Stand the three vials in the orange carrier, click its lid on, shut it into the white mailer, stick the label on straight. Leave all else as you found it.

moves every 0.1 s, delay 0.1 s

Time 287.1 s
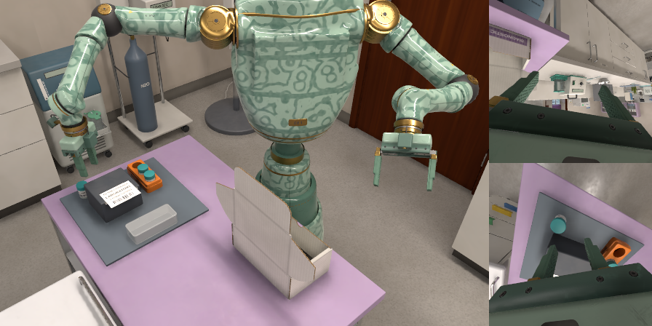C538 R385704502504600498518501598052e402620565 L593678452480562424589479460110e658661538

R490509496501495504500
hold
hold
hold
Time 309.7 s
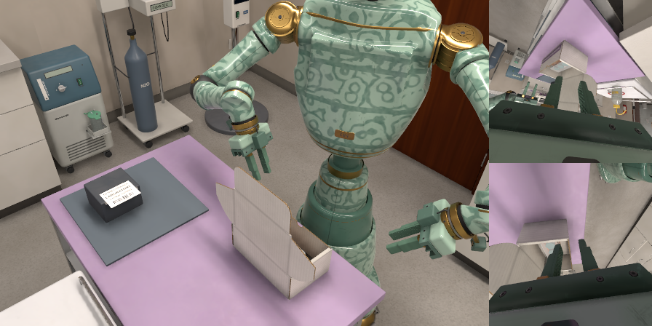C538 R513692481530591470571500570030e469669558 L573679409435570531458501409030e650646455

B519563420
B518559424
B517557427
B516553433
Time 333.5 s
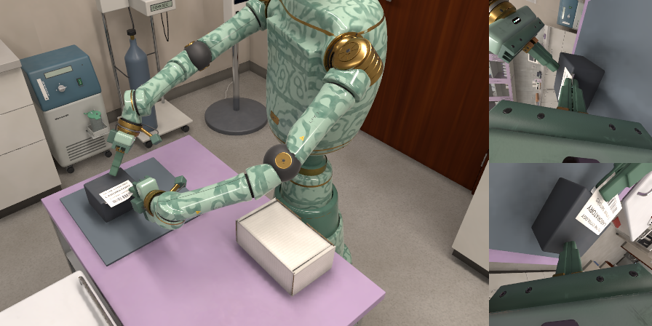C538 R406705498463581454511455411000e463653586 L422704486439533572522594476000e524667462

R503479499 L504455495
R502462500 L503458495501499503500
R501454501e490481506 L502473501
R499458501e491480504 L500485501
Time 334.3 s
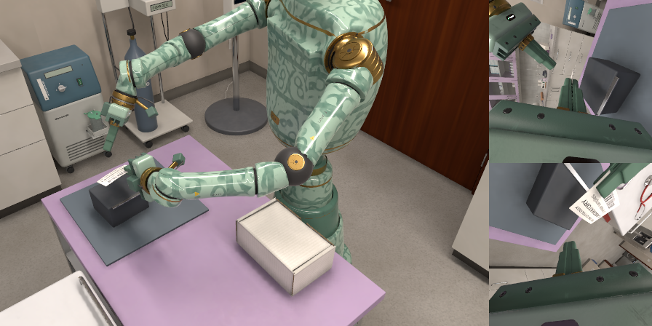C538 R406682498463581454512455411000e458644588 L423686484438531572520595476000e528663455

L500499501
hold
hold
hold
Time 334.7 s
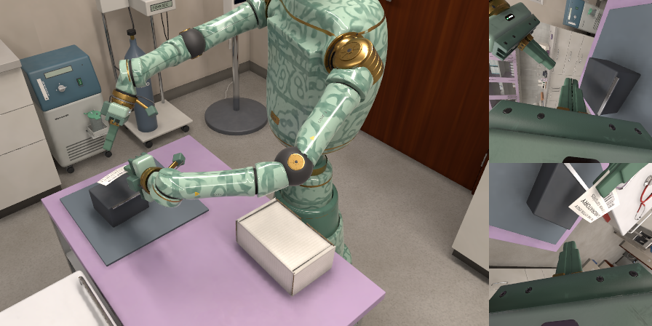C538 R406682498463581454512455411000e459644588 L423686484438531572520595476000e528663455

R501500499
hold
hold
hold
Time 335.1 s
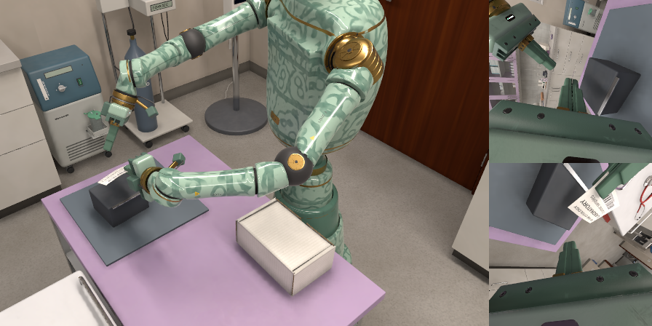C538 R406682497463581454512455411000e459644587 L423686484438531572520595476000e528663455

B500500503
B499502510
B497505521
B495508533
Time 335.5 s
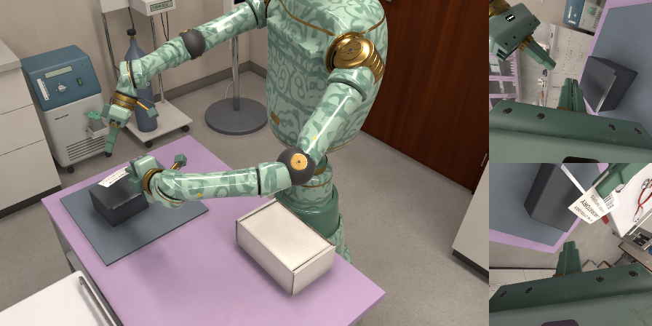C538 R409683493465581453514455412000e459644584 L426686479436531570521595477000e533663454

B493511544
B492513553
B491514563
B490515570
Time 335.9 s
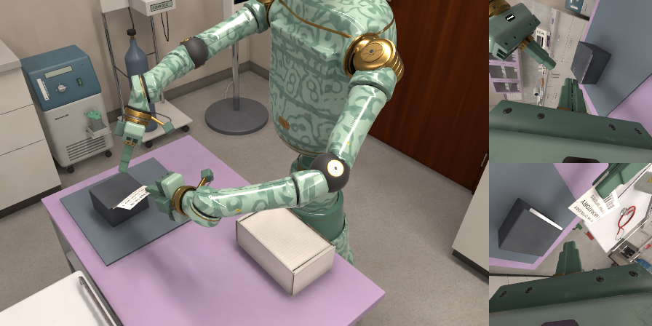C538 R428683466473581448528455415000e463644564 L447686456425531559524595480000e556663447

B489517573
B488518576
B487518579
B488518579
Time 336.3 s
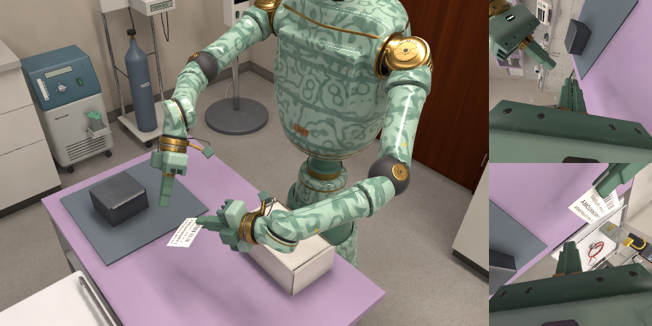C538 R462683435485581443546455424000e474644538 L483686429414531541528595487000e591663445

B488518577
R500499501 B489517573
B490516567
B491514561
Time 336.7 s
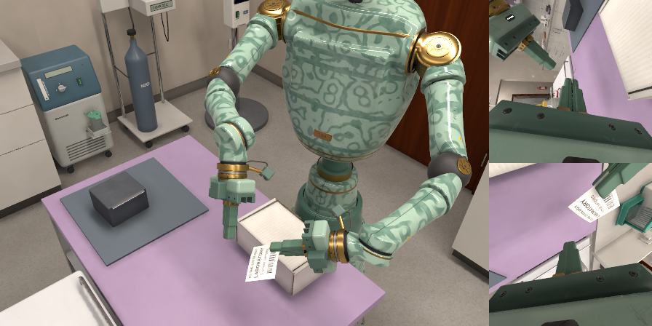C538 R501682412498581441562455436000e490644515 L523686411407531521530595493000e624663450

B492512551
B494510542
B495507532
B497505520
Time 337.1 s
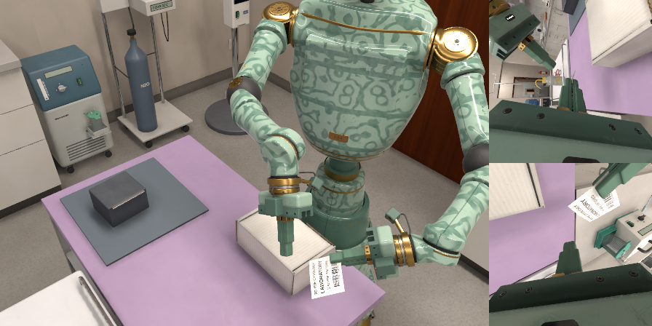C538 R526682403505581442570455444000e501644504 L548686404405531508531595497000e643663457

hold
hold
hold
hold
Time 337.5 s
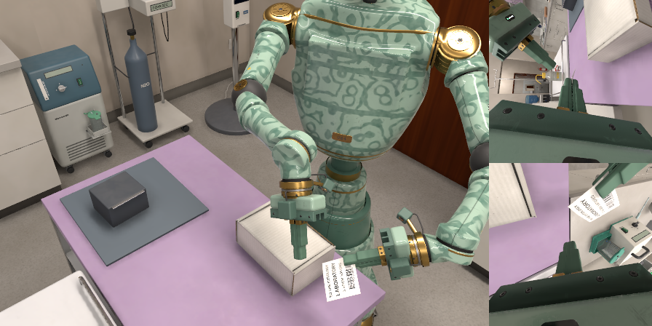C538 R529682402506581442571455445000e503644503 L550686404405531507531595497000e645663458

hold
R496498513507502500510 L494501510500496500500
R491498527514504501517 L486502521500490499500
R487496538520505501500 L480503532500486498500
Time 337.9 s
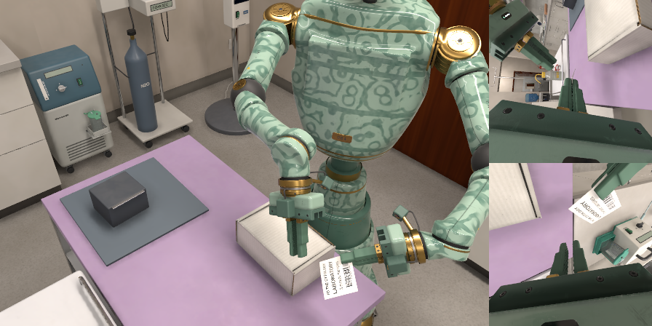C538 R527682408504586450569461439017e501644503 L547687408405532501532595500000e650665460

R487495543523506501510 L478502538500484498500
R489496537520506501500 L481501534500486500500
R492497528516504501500 L486500527500490501500
R493498523514503500500 L487501524500492500500
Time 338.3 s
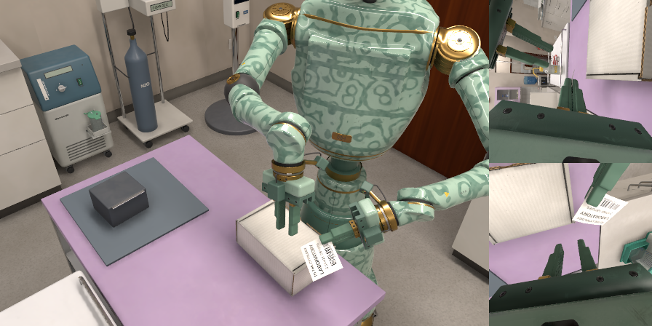C538 R523681423501597475564480426027e498640504 L540688422408534482533594507000e657663460

R493497522513503500507 L486501524500493500500
R492496526514504501500 L482502530500489499500e480549532
R491496530516504501500 L477504538500484498500
R493497523512503501500 L476504541500481499500
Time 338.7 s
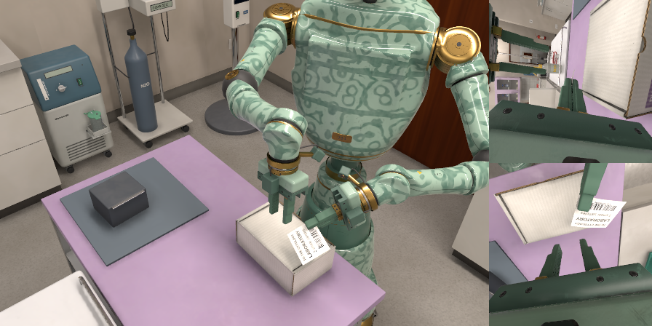C538 R520680433500600495560496420034e497637504 L532689436412535468533593512000e649681472

R497498510 L476503542500481499500
L480503537501483499500
R501499501501500500500 L483502531501485499500e461522546
L489501520500491499500e475511529
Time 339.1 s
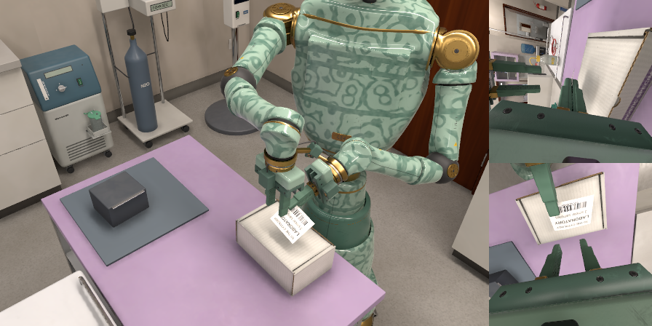C538 R519679436500600500559500420034e497636504 L525689451423537447530593522000e632696495

L495500509e489504512
Le498501503
hold
hold
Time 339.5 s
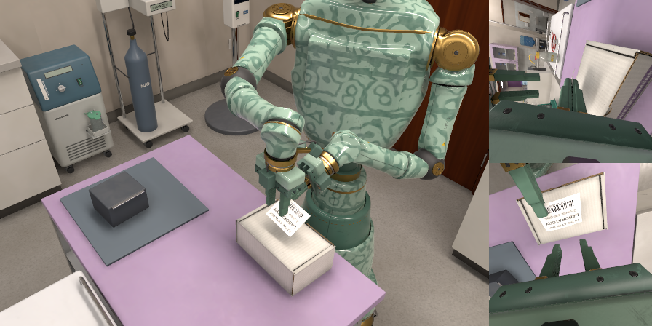C538 R519679436500600500559500420034e497636504 L524690453425537445530593522000e629697498

R502507501 L502507500500499500500
R505517501 L505515498500497499500
R507527502500499500500 L505519498
R509533503 L503519501500499500500e507502505
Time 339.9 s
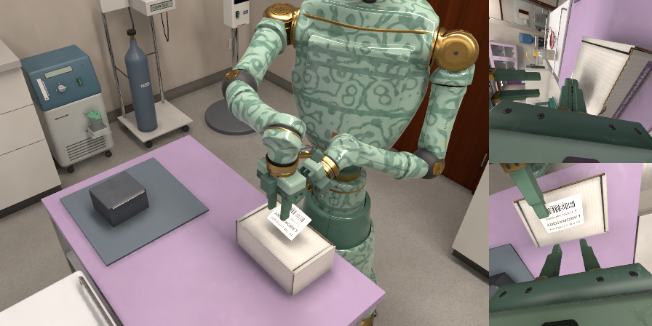C538 R521686436500600500560500420034e497640504 L525695452427538443530593523000e631698501

R508535502500499500500 L501519504e506502505
R507534502 L500518505e504503506
R505528502499499500500 L500512504e502502505
R503524501 L500505502e501501502
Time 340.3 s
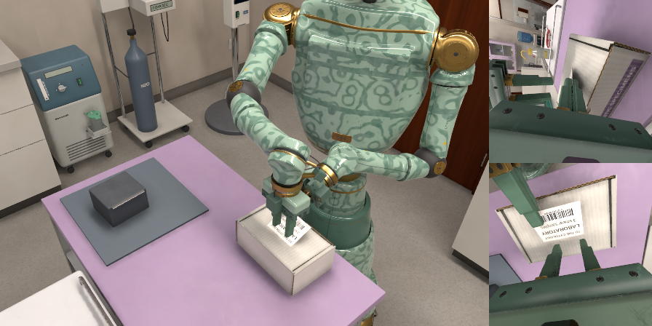C538 R524700437500600500561500421034e500648505 L525702454427538443530593523000e632699503

R501520500
R500517500 L500500501500499500513
R500511501
hold
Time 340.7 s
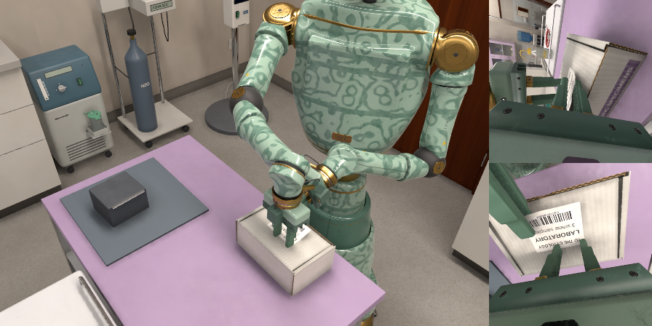C538 R524707437500600499561500421033e501651506 L525702454427538442529593523013e632699503

R500504501
hold
hold
hold
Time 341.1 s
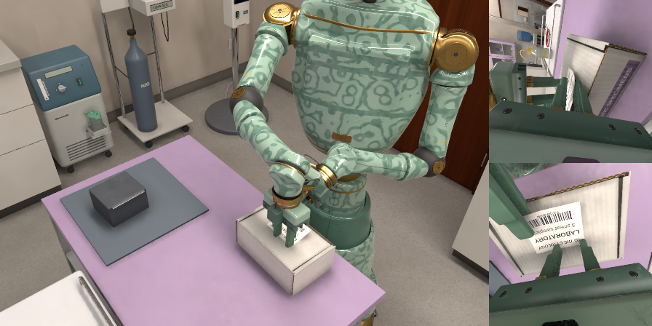C538 R524707437500600499561500421033e501651506 L525702454428538442529593523013e632699504

hold
L500500499
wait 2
L506499504
L512499509
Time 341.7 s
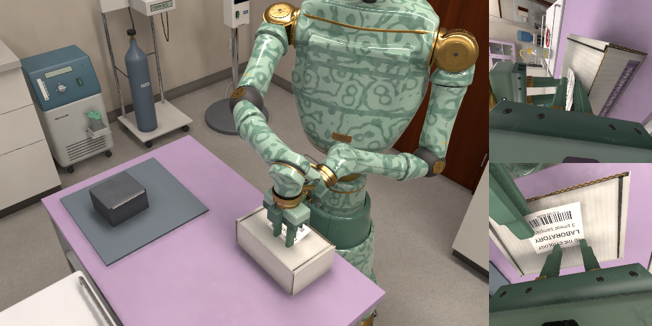C538 R524707437500600499561500421033e501651506 L525702454427538442529593523013e633700504

L516498512e517502507
L516495513500500500513
L514485513
L513473512500500500526
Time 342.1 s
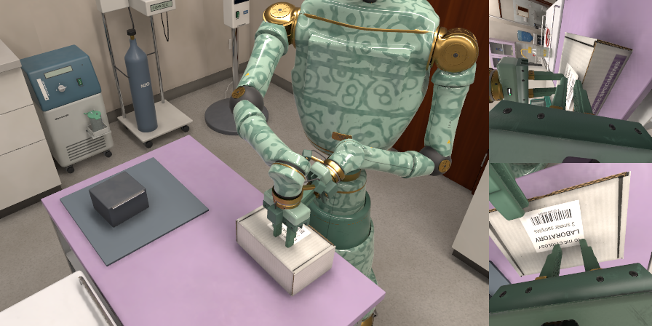C538 R524707437500600499561500421033e501651506 L532700459427538442529593524026e639700507

L512462510e499501501
R500502501 L510456509500500500517e492500499
R499496502 L509454508e485500500
R497490504 L508456507500500500509e481500501
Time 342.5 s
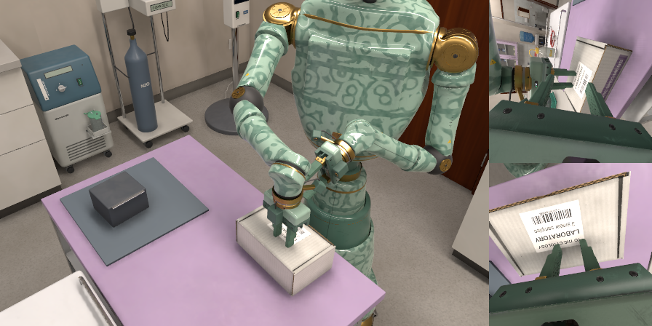C538 R524706437500600499561500421034e501651506 L537684464427538443529593524061e637701508

R493491509 L507463507e481499501
R490499513 L506472506e483499501
R493508510 L503484503
R497511504
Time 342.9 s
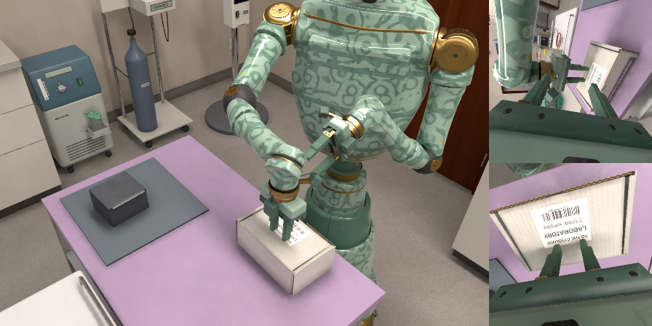C538 R521705441500600499561500421034e495652509 L541670466427538443529593523069e630700509

R500508500
R501503500
R501497501
R502490502
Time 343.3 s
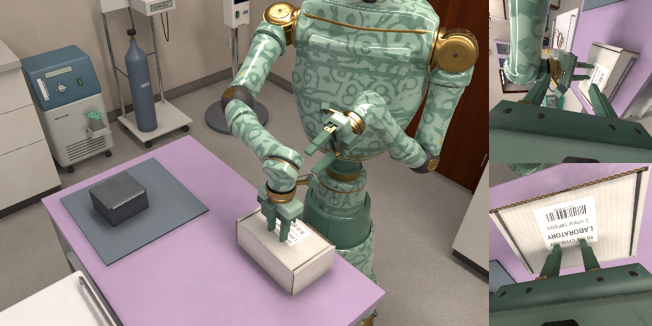C538 R521706441500600499561500421034e495653509 L541670466427538443529593523069e630700509

R507489509
R513495517
R514501519
R511505516
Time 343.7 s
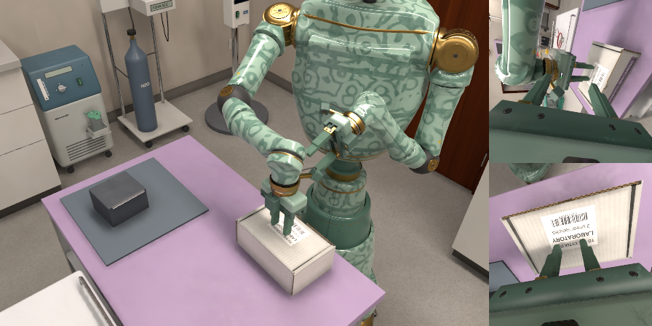C538 R525704446500600499561500421034e492653511 L541670466427538443529593523069e630700509

R507509509
R503511504
R501507501
R500502500
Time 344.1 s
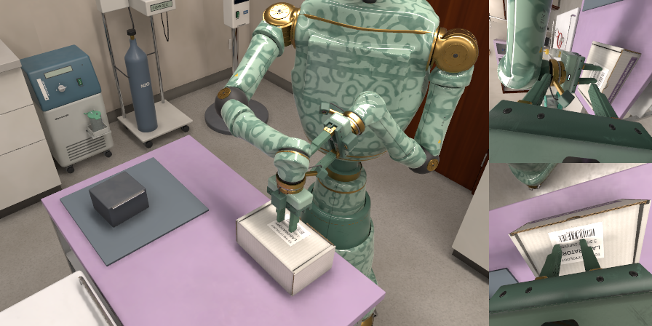C538 R527707449500600499561500421034e491655512 L541670466427538443529593523069e630700509

R501495499
R503489497
R507491492
R511499488
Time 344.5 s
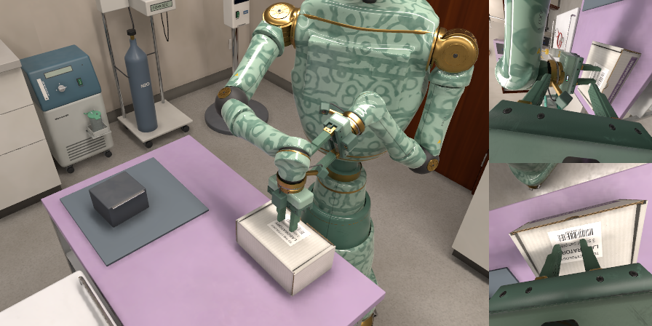C538 R528704448500600500561500421034e493653511 L541670466427538443529593523069e630700509

R509507490
R503511496
R500508500
hold
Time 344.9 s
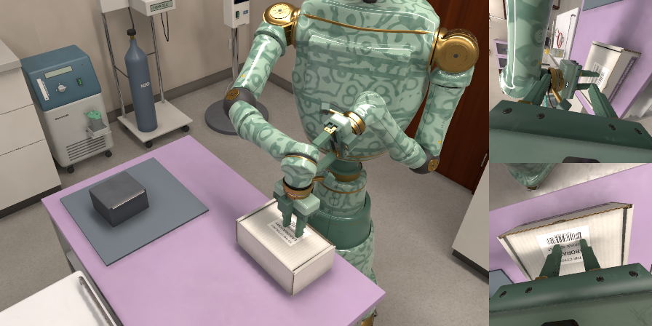C538 R530707445500600500561500421034e497654509 L541670466427538443529593523069e630700509

hold
hold
R500492501
R499480500501500499504
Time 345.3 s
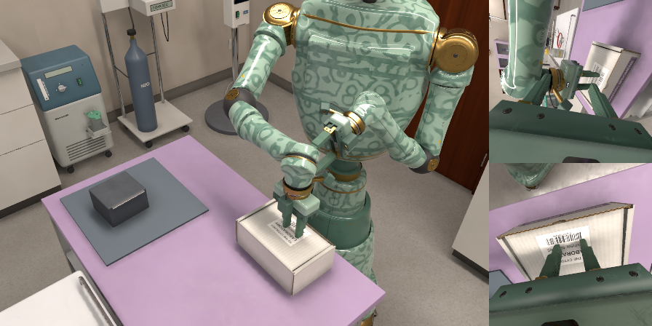C538 R530706445500600500561500421034e497654509 L541670466427538443529593523069e630700509

R496467497
R491460494500500500512
R484460487
R477465481500500500512
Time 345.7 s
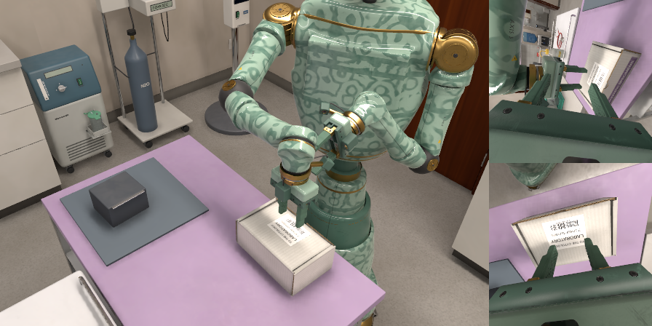C538 R526691442500600500561500421050e495644506 L541670466427538443529593523069e630700509

R473468478
R472469478500500500512
R472468477
R474470478500500501506
